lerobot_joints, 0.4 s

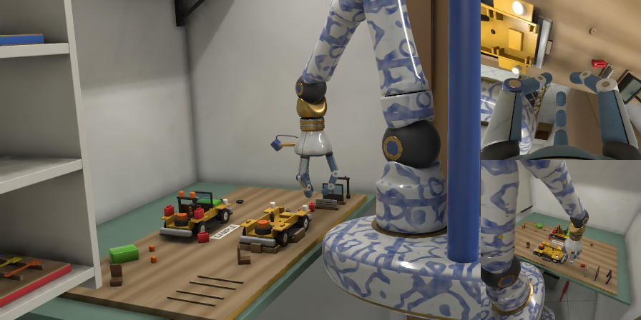R joints 29 8 -2 133 2 40 70, 330 -159 94, 0 2 -100, -22 -97 -2, 33, tips 0 -24 146, 22 12 146, -21 12 146. Torso joints 484. Base. Camera -203 1212 471, 46 -86 -20, -89 -46 -6
{"j1.pos": 29.2, "j2.pos": 8.1, "j3.pos": -2.1, "j4.pos": 132.6, "j5.pos": 1.6, "j6.pos": 40.0, "j7.pos": 70.4, "grip.pos": 24, "thumb_x.pos": 0.0, "thumb_y.pos": -24.5, "thumb_z.pos": 146.3, "index_x.pos": 21.9, "index_y.pos": 12.4, "index_z.pos": 146.2, "middle_x.pos": -21.1, "middle_y.pos": 12.5, "middle_z.pos": 146.1, "t1.pos": 484.4, "forward.pos": 0.0, "left.pos": 0.0, "turn_left.pos": 0.0}

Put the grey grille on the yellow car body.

{"j1.pos": 41.2, "j2.pos": 18.5, "j3.pos": -0.6, "j4.pos": 123.2, "j5.pos": 0.8, "j6.pos": 38.4, "j7.pos": 50.5, "grip.pos": 23, "thumb_x.pos": 0.0, "thumb_y.pos": -24.6, "thumb_z.pos": 145.6, "index_x.pos": 22.3, "index_y.pos": 12.4, "index_z.pos": 146.4, "middle_x.pos": -21.2, "middle_y.pos": 12.6, "middle_z.pos": 146.1, "t1.pos": 485.1, "forward.pos": 0.0, "left.pos": 0.1, "turn_left.pos": 0.0}
